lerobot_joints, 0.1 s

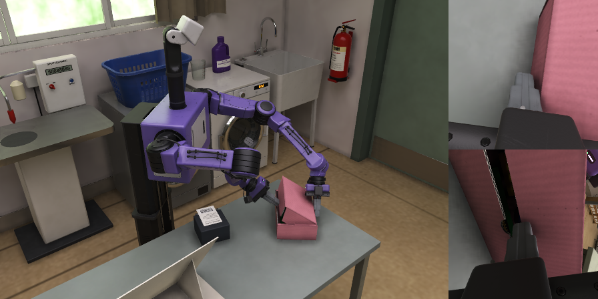R joints 97 10 49 121 -128 -94 68, 440 -2 903, 78 10 -62, 61 7 79, 0. L joints 80 17 67 56 -35 -50 -51, 610 19 847, 6 -56 -83, -99 -13 1, 0. Torso joints 811. Base. Camera 533 -1328 1889, -20 85 -49, 98 21 -3
{"right_j1.pos": 97.0, "right_j2.pos": 9.5, "right_j3.pos": 48.9, "right_j4.pos": 120.5, "right_j5.pos": -128.1, "right_j6.pos": -93.8, "right_j7.pos": 67.7, "right_grip.pos": 0, "left_j1.pos": 79.9, "left_j2.pos": 16.7, "left_j3.pos": 67.4, "left_j4.pos": 55.8, "left_j5.pos": -35.3, "left_j6.pos": -50.3, "left_j7.pos": -51.5, "left_grip.pos": 0, "t1.pos": 810.8, "forward.pos": 0.0, "left.pos": 0.0, "turn_left.pos": 0.0}

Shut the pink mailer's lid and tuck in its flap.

{"right_j1.pos": 97.1, "right_j2.pos": 10.7, "right_j3.pos": 47.3, "right_j4.pos": 120.4, "right_j5.pos": -130.3, "right_j6.pos": -92.4, "right_j7.pos": 67.7, "right_grip.pos": 0, "left_j1.pos": 77.1, "left_j2.pos": 15.9, "left_j3.pos": 68.2, "left_j4.pos": 53.3, "left_j5.pos": -35.3, "left_j6.pos": -48.9, "left_j7.pos": -54.9, "left_grip.pos": 0, "t1.pos": 810.2, "forward.pos": 0.3, "left.pos": 0.0, "turn_left.pos": 0.0}
